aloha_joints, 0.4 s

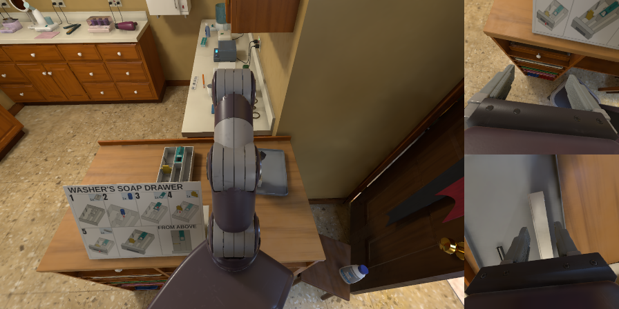R joints 57 29 24 111 -43 22 -42, 190 -493 83, -23 -13 -96, -46 89 -1, 46. L joints 32 1 51 125 101 40 -5, 333 193 136, 47 -45 -75, -77 -63 -11, 94. Torso joints 780. Base. Head -57 51. Camera -17 -65 791, 35 -53 -77, -84 -55 0
[0.566, 0.016, 0.886, 2.189, 1.755, 0.706, -0.086, 1.00, 0.990, 0.501, 0.424, 1.945, -0.756, 0.392, -0.742, 0.49, 0.780, 0.000, 0.000, 0.000, -0.990, 0.885]

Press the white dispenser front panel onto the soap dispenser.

[0.566, 0.016, 0.886, 2.188, 1.755, 0.706, -0.086, 1.00, 0.927, 0.518, 0.421, 1.928, -0.719, 0.406, -0.715, 0.49, 0.780, 0.000, 0.000, 0.000, -0.989, 0.885]
